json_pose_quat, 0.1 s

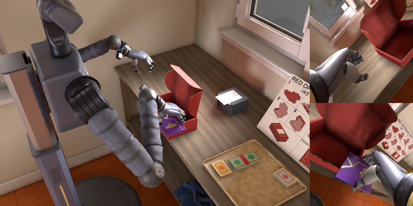R 422 -123 867, 1 0 -100, 100 -5 1, 96, tips 14 -11 123, 21 100 126, 4 100 125, -12 99 121, -27 94 107. L 460 227 934, 16 -6 -98, -91 37 -17, 44, tips 15 -17 125, 21 -76 126, 4 -76 125, -12 -77 122, -28 -79 109. Base. Camera -63 -1022 1808, 33 71 -63, 89 -45 -5
{"right": {"position": [0.422, -0.123, 0.867], "rotation": [0.005, 0.724, 0.689, 0.002], "gripper": 0.096, "thumb": [0.014, -0.011, 0.123], "index": [0.021, 0.100, 0.126], "middle": [0.004, 0.100, 0.125], "ring": [-0.012, 0.099, 0.121], "little": [-0.027, 0.094, 0.107]}, "left": {"position": [0.460, 0.227, 0.934], "rotation": [0.049, -0.558, 0.825, -0.072], "gripper": 0.044, "thumb": [0.015, -0.017, 0.125], "index": [0.021, -0.076, 0.126], "middle": [0.004, -0.076, 0.125], "ring": [-0.012, -0.077, 0.122], "little": [-0.028, -0.079, 0.109]}, "base": [0.000, 0.000, 0.000]}

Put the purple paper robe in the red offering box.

{"right": {"position": [0.430, -0.071, 0.866], "rotation": [0.002, 0.716, 0.698, 0.002], "gripper": 0.081, "thumb": [0.014, 0.003, 0.126], "index": [0.021, 0.096, 0.127], "middle": [0.004, 0.095, 0.125], "ring": [-0.012, 0.097, 0.122], "little": [-0.027, 0.097, 0.106]}, "left": {"index": [0.021, -0.077, 0.126]}}
